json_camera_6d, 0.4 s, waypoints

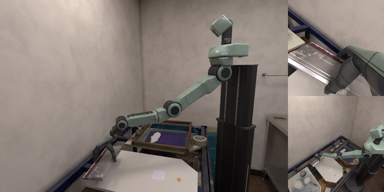R -248 405 997, 8 100 6, -98 6 19, 115, tips 20 -9 148, 27 126 148, 5 126 149, -16 126 146. Camera 671, -4 -98 -19
{"arm": {"position": [-0.248, 0.405, 0.997], "rotation": [-0.183, 0.074, -0.980, -0.980, 0.065, 0.188], "gripper": 0.115, "thumb": [0.020, -0.009, 0.148], "index": [0.027, 0.126, 0.148], "middle": [0.005, 0.126, 0.149], "ring": [-0.016, 0.126, 0.146]}}

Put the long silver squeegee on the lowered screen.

{"arm": {"position": [-0.239, 0.402, 1.005], "rotation": [-0.184, 0.074, -0.980, -0.980, 0.065, 0.189], "gripper": 0.101, "thumb": [0.019, 0.015, 0.150], "index": [0.026, 0.106, 0.152], "middle": [0.005, 0.118, 0.150], "ring": [-0.015, 0.119, 0.148]}}
